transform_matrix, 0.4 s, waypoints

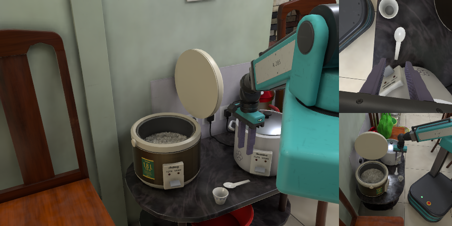R 260 -422 601, 0 0 -100, 70 -71 0, 43. Camera 164 666 1284, 31 -84 -44, -94 -33 -3
matrix: 0.712 0.702 0.000 0.260 0.702 -0.712 0.002 -0.422 0.001 -0.002 -1.000 0.601; gripper: 0.043

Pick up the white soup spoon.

matrix: 0.712 0.702 0.000 0.259 0.702 -0.712 0.002 -0.422 0.002 -0.002 -1.000 0.501
